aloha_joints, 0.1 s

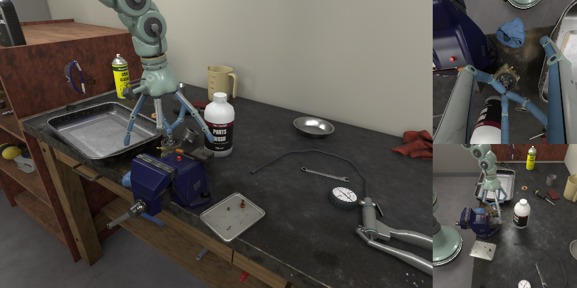R joints 34 20 7 11 -8 22 -52, 484 -433 102, 9 -11 -99, 99 14 8, 2, tips 0 -7 166, 115 -37 182, 4 6 165, -4 6 166, -116 -38 182. Torso joints 227. Camera -115 -677 456, 84 16 -51, 21 -98 3
[0.587, 0.355, 0.124, 0.193, -0.137, 0.385, -0.907, 0.01, 0.000, -0.007, 0.166, 0.115, -0.037, 0.182, 0.004, 0.006, 0.165, -0.004, 0.006, 0.166, -0.116, -0.038, 0.182, 0.227]

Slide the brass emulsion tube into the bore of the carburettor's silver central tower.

[0.586, 0.356, 0.125, 0.194, -0.137, 0.382, -0.907, 0.00, 0.000, -0.005, 0.165, 0.116, -0.038, 0.183, 0.002, 0.003, 0.164, -0.002, 0.003, 0.164, -0.115, -0.038, 0.182, 0.227]
